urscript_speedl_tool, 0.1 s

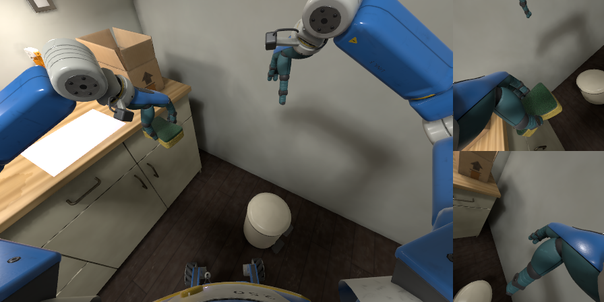R 135 246 431, 0 100 0, -5 0 100, 96, tips 15 -12 123, 21 106 124, 4 106 125. L -173 325 355, -1 100 0, -54 -1 -84, 42, tips 15 -14 125, 21 -71 126, 4 -71 126. Base. Head -3 50. Camera 1349, 0 77 64, 100 0 0

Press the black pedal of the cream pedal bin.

speedl(in_tool([0.000, 0.000, 0.000, 0.00, 0.00, 0.00]), a=5) # right
rq_move(0) # right
set_thumb([0.000, 0.000, 0.000]) # right
set_index([0.000, 0.000, 0.000]) # right
set_middle([0.000, 0.000, 0.000]) # right
speedl(in_tool([0.000, 0.000, 0.000, 0.00, 0.00, 0.00]), a=5) # left
rq_move(185) # left
set_thumb([0.000, 0.000, 0.000]) # left
set_index([0.000, 0.000, 0.000]) # left
set_middle([0.000, 0.000, 0.000]) # left
set_base([-0.007, -0.001, -0.01])
set_head([0.00, 0.00])
